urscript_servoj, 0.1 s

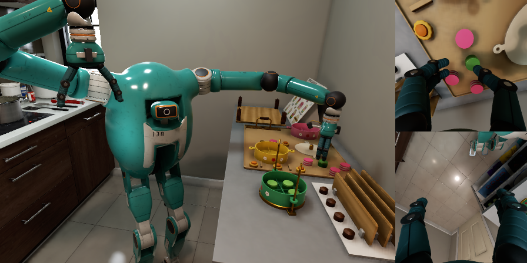R joints 109 95 -56 119 129 -113 -31, 288 -301 357, 0 0 -100, 0 100 0, 126, tips 0 -75 146, 12 74 147, -12 74 147. L joints 74 77 -70 58 -82 83 111, 511 544 72, 0 0 -100, -39 92 0, 44, tips 0 31 146, 12 -30 147, -12 -30 147. Torso joints 481. Base. Camera 984 -420 519, -77 52 -36, 55 83 3
servoj([1.9023, 1.6611, -0.9722, 2.0749, 2.2451, -1.9665, -0.5412]) # right
rq_move(0) # right
set_thumb([0.000, -0.075, 0.146]) # right
set_index([0.012, 0.074, 0.147]) # right
set_middle([-0.012, 0.074, 0.147]) # right
servoj([1.2938, 1.3388, -1.2195, 1.0159, -1.4393, 1.4510, 1.9300]) # left
rq_move(165) # left
set_thumb([0.000, 0.031, 0.146]) # left
set_index([0.012, -0.030, 0.147]) # left
set_middle([-0.012, -0.030, 0.147]) # left
set_torso([0.481])
set_base([0.000, 0.000, 0.0000])

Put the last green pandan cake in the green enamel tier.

servoj([1.2698, 1.3449, -1.2180, 0.9472, -1.4317, 1.4402, 1.8735]) # left
set_base([0.000, 0.000, -0.0001])
